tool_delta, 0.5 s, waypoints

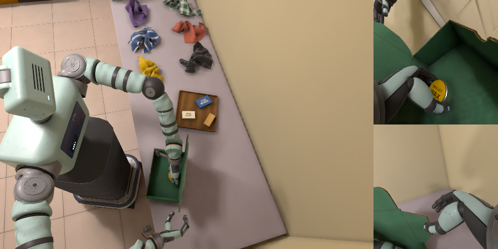R 66 977 39, 25 50 83, 96 0 -29, 36, tips 13 15 104, 18 64 105, 3 64 105. L 49 1161 237, 0 100 0, -20 0 98, 51, tips 11 -5 104, 18 -68 105, 3 -68 106. Base. Camera 1180, 9 91 41, 99 -10 0

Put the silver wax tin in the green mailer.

R500500500500500500501t500500500m500501500 L500500500500500500511t500506500i500492500m500493500 B500500500
